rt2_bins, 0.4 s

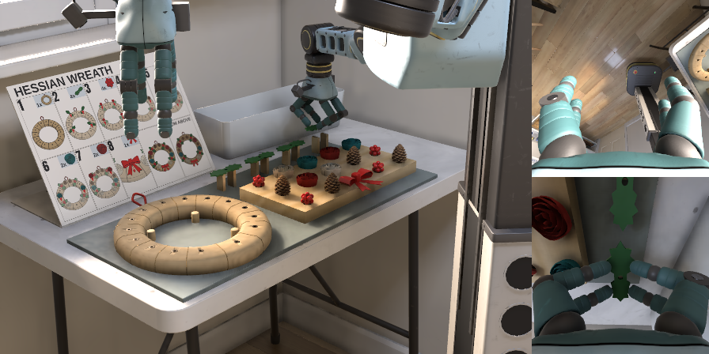R 122 -698 67, 0 0 -100, 71 -70 0, 20, tips 19 -18 109, 19 18 109, -19 18 109, -19 -18 109. L 428 305 443, 0 0 -100, 0 -100 0, 112, tips 19 66 131, 19 -66 131, -19 -66 131, -19 66 131. Base. Camera 341 1298 754, -4 -93 -37, -100 5 -1

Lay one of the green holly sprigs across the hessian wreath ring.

0 164 191 138 128 128 144 243 128 128 128 128 128 128 128 128 128 128 128 128 128 128 128 128 128 128 0 128 128 128 128 128 128 128 128 128 128 128 128 128 128 128
